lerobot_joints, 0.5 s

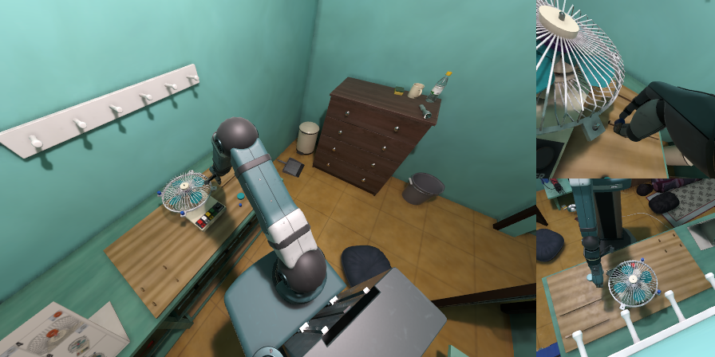R joints -1 48 100 -6 0, 669 28 912, 0 0 -100, 100 2 0, 4, tips 15 33 124, 16 59 126, 7 44 66. Torso joints 718. Base. Camera 5 131 1666, 54 -35 -77, -54 -84 0
{"j1.pos": -1.2, "j2.pos": 47.8, "j3.pos": 100.5, "j4.pos": -5.5, "j5.pos": 0.0, "grip.pos": 4, "thumb_x.pos": 15.0, "thumb_y.pos": 32.8, "thumb_z.pos": 124.2, "index_x.pos": 16.0, "index_y.pos": 59.3, "index_z.pos": 125.7, "middle_x.pos": 6.8, "middle_y.pos": 43.8, "middle_z.pos": 65.6, "t1.pos": 718.4, "forward.pos": 0.0, "left.pos": 0.0, "turn_left.pos": 0.0}

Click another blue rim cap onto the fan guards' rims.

{"j1.pos": -5.8, "j2.pos": 46.6, "j3.pos": 82.9, "j4.pos": 13.5, "j5.pos": 0.1, "grip.pos": 0, "thumb_x.pos": 16.0, "thumb_y.pos": 37.8, "thumb_z.pos": 122.2, "index_x.pos": 17.0, "index_y.pos": 54.3, "index_z.pos": 123.6, "middle_x.pos": 6.8, "middle_y.pos": 44.8, "middle_z.pos": 64.6, "t1.pos": 718.2, "forward.pos": -0.1, "left.pos": 0.0, "turn_left.pos": 0.0}
